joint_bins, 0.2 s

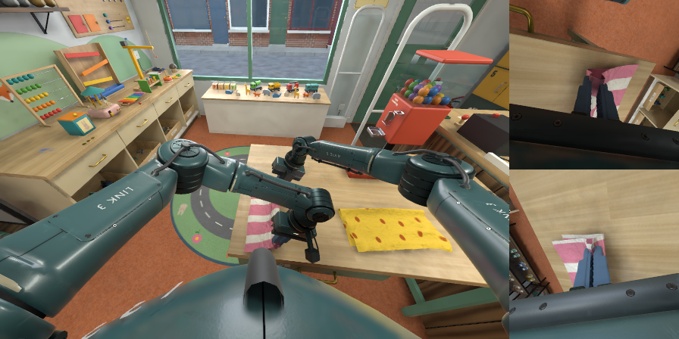R joints 75 21 -97 61 -80 60 37, 564 -70 847, 1 34 -94, -3 -94 -34, 2. L joints 79 -12 -111 80 84 -90 -87, 338 -60 846, 0 35 -94, 3 94 35, 9. Torso joints 435. Base. Head 2 44. Camera 111 3 1367, 72 3 -69, 4 -100 0

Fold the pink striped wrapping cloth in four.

123 133 132 126 133 126 118 1 124 119 126 114 128 125 124 11 128 128 128 128 128 128
